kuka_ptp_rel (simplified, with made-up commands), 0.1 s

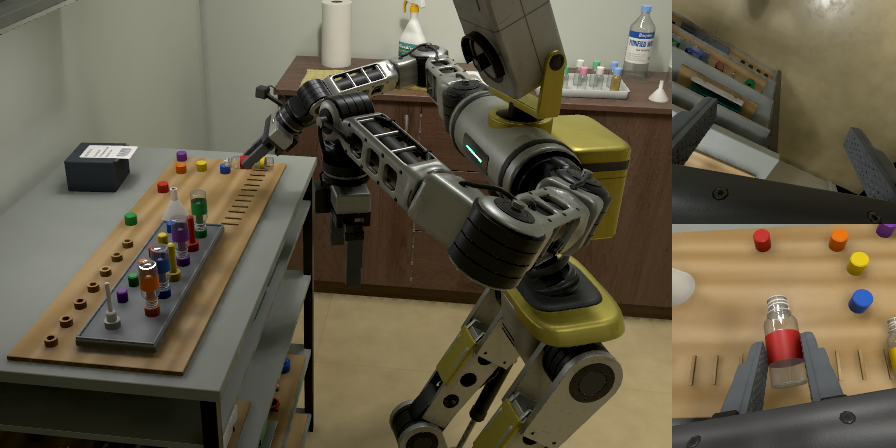R joints 82 96 -89 118 -127 52 43, 451 -474 958, 67 -21 -71, -17 -98 13, 30. L joints 110 49 -86 116 110 -101 69, 362 179 1061, 0 0 -100, 0 100 0, 110. Torso joints 381. Base. Camera 556 1155 1607, -16 -88 -45, -98 18 1

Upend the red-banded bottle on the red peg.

R: PTP_REL {A1 0.20, A2 -2.11, A3 1.38, A4 0.94, A5 -0.34, A6 2.75, A7 -7.28}
R: GRIP(25.8)
L: PTP_REL {A1 0.02, A2 0.03, A3 0.02, A4 0.06, A5 0.02, A6 0.00, A7 0.03}
